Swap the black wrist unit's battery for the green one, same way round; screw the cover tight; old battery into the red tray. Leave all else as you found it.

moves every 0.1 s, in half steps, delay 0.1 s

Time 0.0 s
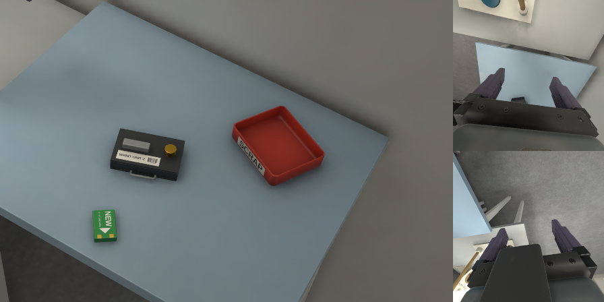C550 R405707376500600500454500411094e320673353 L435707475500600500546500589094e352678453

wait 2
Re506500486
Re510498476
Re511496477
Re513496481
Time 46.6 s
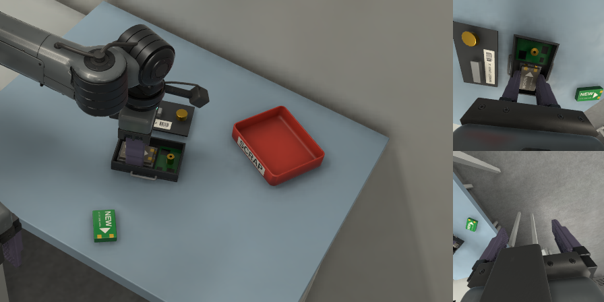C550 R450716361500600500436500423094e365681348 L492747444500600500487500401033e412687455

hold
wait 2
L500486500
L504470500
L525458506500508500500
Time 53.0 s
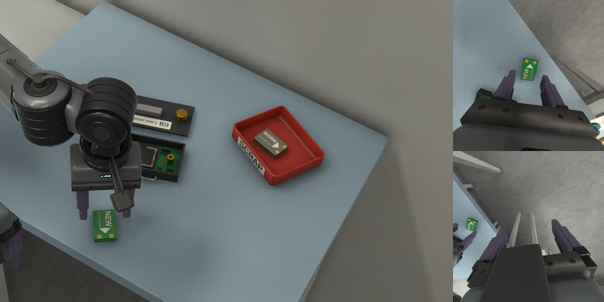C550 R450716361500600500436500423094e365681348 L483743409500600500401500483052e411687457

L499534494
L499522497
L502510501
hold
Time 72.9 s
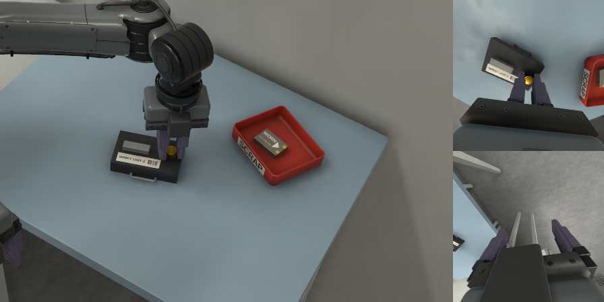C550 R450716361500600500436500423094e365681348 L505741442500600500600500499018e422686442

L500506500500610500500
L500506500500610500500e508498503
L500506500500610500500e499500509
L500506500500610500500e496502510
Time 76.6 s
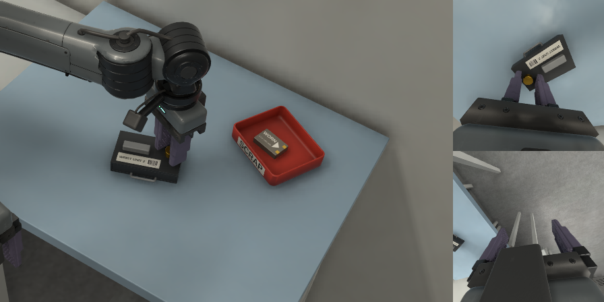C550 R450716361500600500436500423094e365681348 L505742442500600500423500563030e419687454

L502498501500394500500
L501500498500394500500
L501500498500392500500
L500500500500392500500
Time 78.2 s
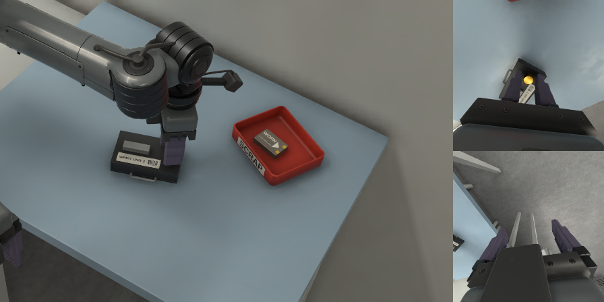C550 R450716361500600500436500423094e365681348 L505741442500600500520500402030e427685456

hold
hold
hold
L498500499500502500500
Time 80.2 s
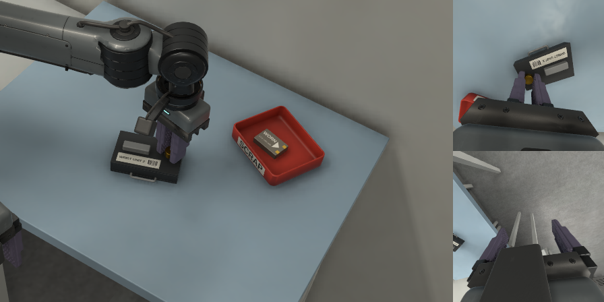C550 R450716361500600500436500423094e365681348 L506742442500600500438500578018e415687450

L500506500500610500500
L500506500500610500500
L499506502500610500500
L499506502500610500500
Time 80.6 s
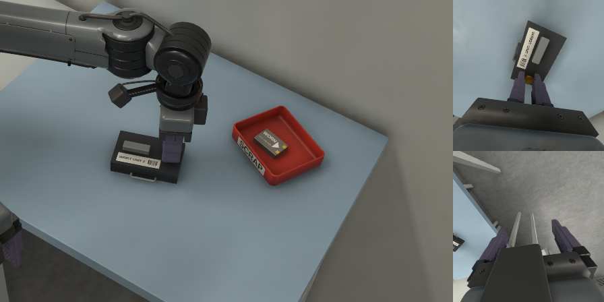C550 R450716361500600500436500423094e365681348 L506742442500600500516500599018e416687448

L499506502500610500500
L499506502500610500500e520498487
L499506502500608500500
L499506502502608501500
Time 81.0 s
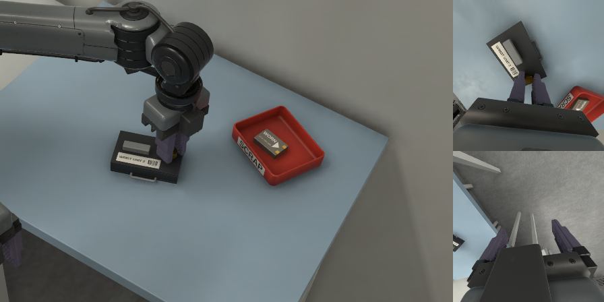C550 R450715361500600500436500423094e365681348 L506742442500600500584500554018e419687444

L499506502502610501500
L499506502500610500500
L499506502500610500500
L499506502500610500500e515498498
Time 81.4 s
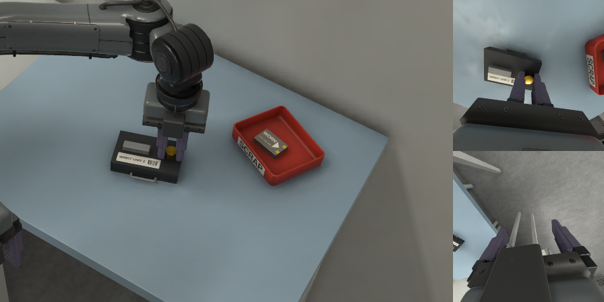C550 R450716361500600500436500423094e365681348 L506742442500600500597500474018e424686442

L499506502500610500500e507500504
L499506502500610500500e500500507
L499506502500610500500e499500509
L499506502500610500500e499502509
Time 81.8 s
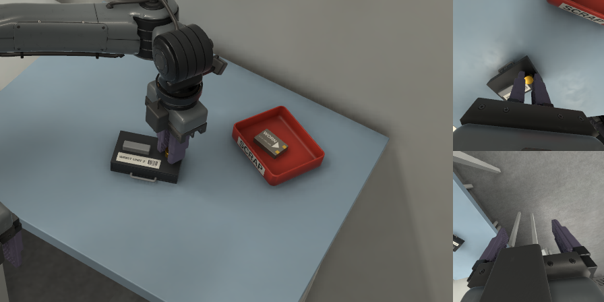C550 R450716361500600500436500423094e365681348 L506742442500600500546500411018e425686441

L499506502500610500500e500502507
L499506502500602500512e500502507
L500506500500562500500
L500506500500522500500
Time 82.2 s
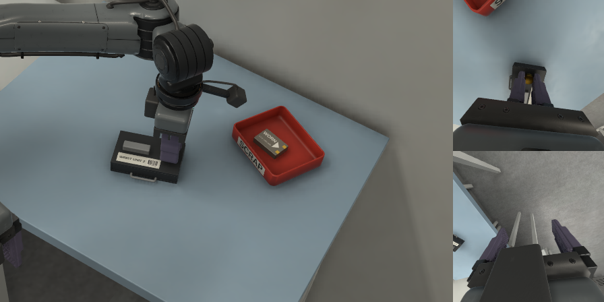C550 R450716361500600500436500423094e365681348 L506742442500600500472500404018e425686441

hold
L499502502
hold
hold
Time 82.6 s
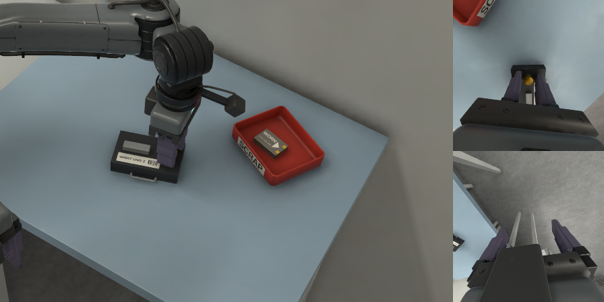C550 R450715361500600500436500423094e365681348 L505742442500600500467500405030e425686442

hold
L500500500500454500500
L500500500500408500500
L500500500500392500500
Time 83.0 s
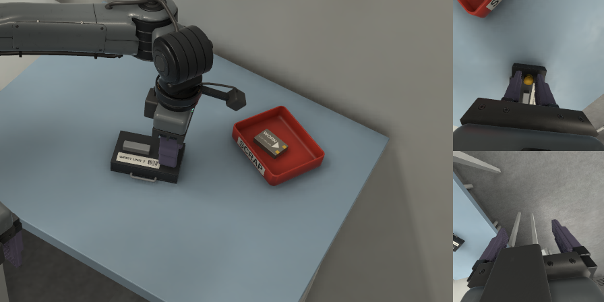C550 R450715361500600500436500423094e365681348 L505742442500600500502500400030e423686443

L500500500500392500500
L500498500501392498500
L500500500503392499500
L500500500500392500500
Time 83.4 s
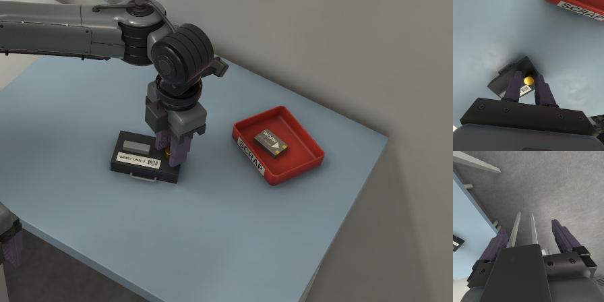C550 R450716361500600500436500423094e365681348 L505742442500600500575500434030e419687446

L500500500500392500500
L501500498500392500500
L500500500500392500500
L500498500500392500500
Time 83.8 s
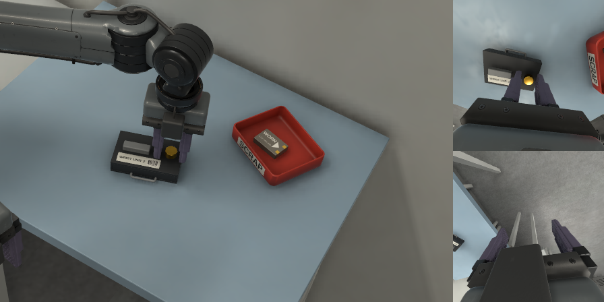C550 R450716361500600500436500423094e365681348 L505742442500600500599501512030e416687447

L500498500501394498500
L500500500501394498500
L500500500500392500500
L500500500500392500500
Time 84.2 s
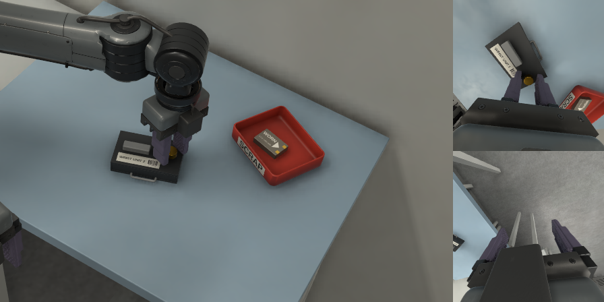C550 R450716361500600500436500423094e365681348 L505742442500600500558500582030e415687450

L500500500500392500500
L500500500500392500500
L500500500500392500500
L500500500500394500500
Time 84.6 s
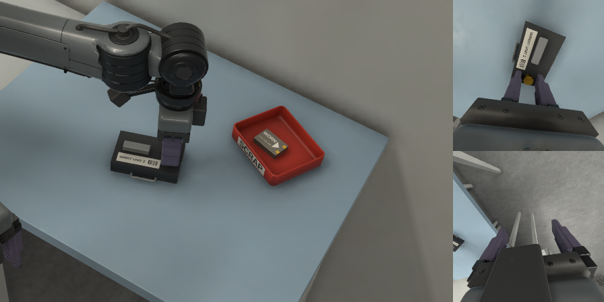C550 R450716361500600500436500423094e365681348 L505742442500600500478500598030e416687452

L500500500500394500500
L500500500500392500500
L500500500499392502500
L500498500500392500500
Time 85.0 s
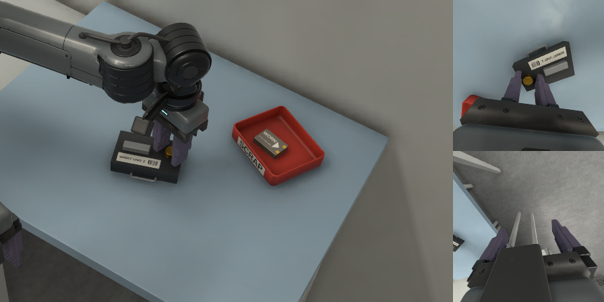C550 R450716361500600500436500423094e365681348 L505742442500600500413500550030e420687454

L501498498500392500500
L500500500500392500500
L500500500500392500500
L500500500500394500500e521496508
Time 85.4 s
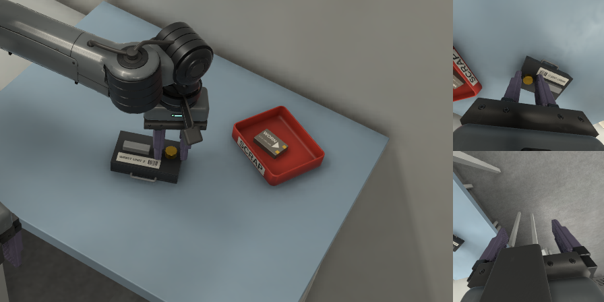C550 R450716361500600500436500423094e365681348 L505742442500600500405500469030e425686455

L500500500500394500500e511498505
L500500500499392502500e503500502
L500500500499400502500e499500502
L500500500500438500500
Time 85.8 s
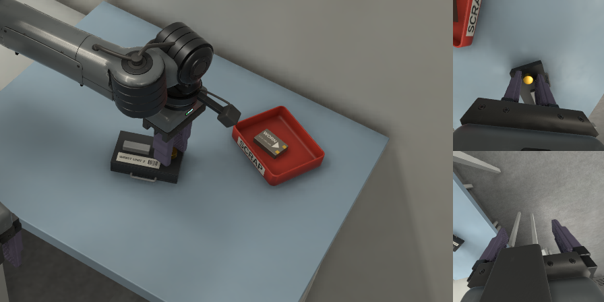C550 R450716361500600500436500423094e365681348 L505742442500600500457500410030e426686456

L500500500
hold
L500500500502500501470
hold
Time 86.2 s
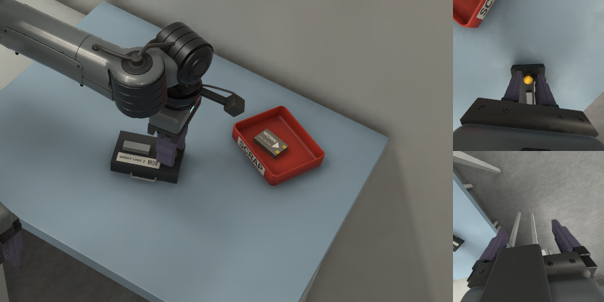C550 R450716361500600500436500423094e365681348 L505742442500600500465500406030e427686457

hold
hold
L500500500
hold
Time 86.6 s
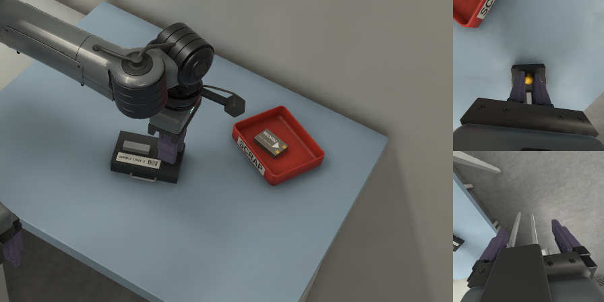C550 R450716361500600500436500423094e365681348 L505742442500600500465500406018e427686457

L500500500498504499500
L500502500498516499500
L500504500500536500500
L500504500500568500500
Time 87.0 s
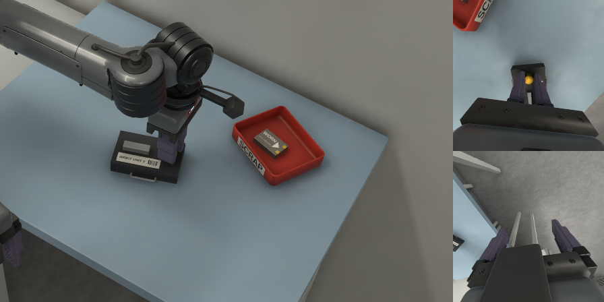C550 R450716361500600500436500423094e365681348 L505742442500600500452500412018e425686456

L500504500500594500500
L500504500500606500500
L500506500500610500500
L498504499500610500500
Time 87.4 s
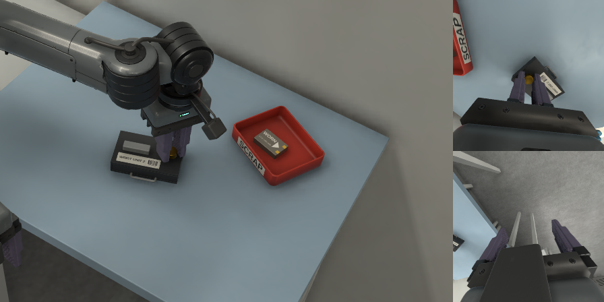C550 R450716361500600500436500423094e365681348 L506742442500600500405500470018e421687454

L498504499500610500500
L498506499500610500500
L498506499500610500500
L498504499500610500500
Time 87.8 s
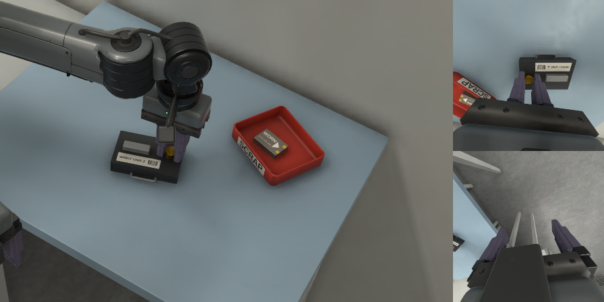C550 R450716361500600500436500423094e365681348 L506742442500600500413500550018e417687452

L498504499500610500500
L498504499500610500500
L497504501500610500500
L497504501500610500500
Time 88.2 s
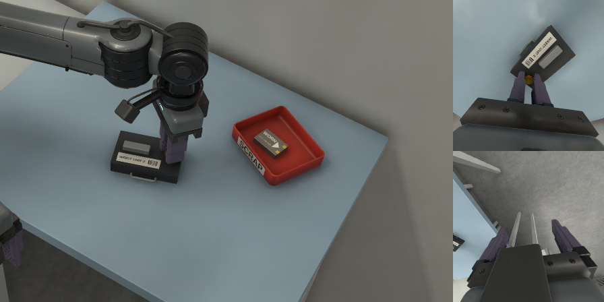C550 R450715361500600500436500423094e365681348 L506742442500600500479500598018e415687450

L497504501500610500500
L497504501500610500500
L497504501502610501500
L497504501502610501500
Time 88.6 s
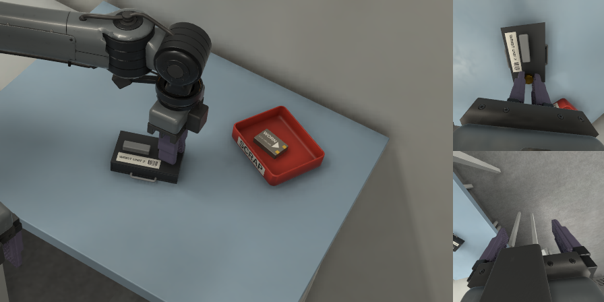C550 R450715361500600500436500423094e365681348 L506742442500600500559500581018e416687448

L497506501500608500500
L497504501500610500500
L499504502500610500500
L499506502500610500500
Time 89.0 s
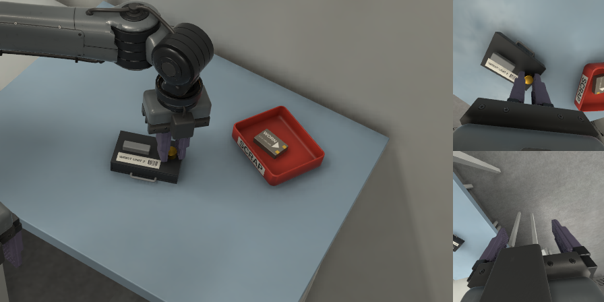C550 R450716361500600500436500423094e365681348 L506742442500600500599500511018e418687445

L499506502500610500500
L499504502500610500500
L499504502500610500500e529494495
L499506502500610500500
